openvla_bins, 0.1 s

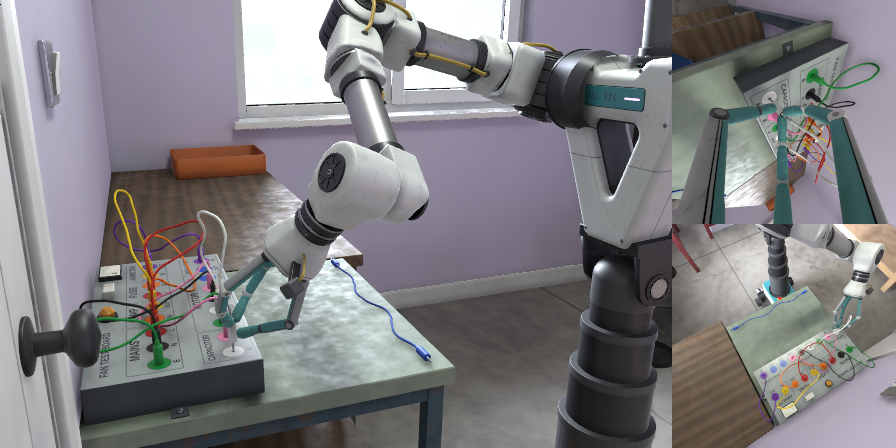R -145 136 833, -58 64 50, -69 -72 12, 9, tips 0 -20 200, 7 0 196, -7 0 196. Base. Camera 474, -1 -96 -29

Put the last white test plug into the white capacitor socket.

128 130 129 128 128 128 17 128 128 128 128 128 128 128 128 128 128 128 128
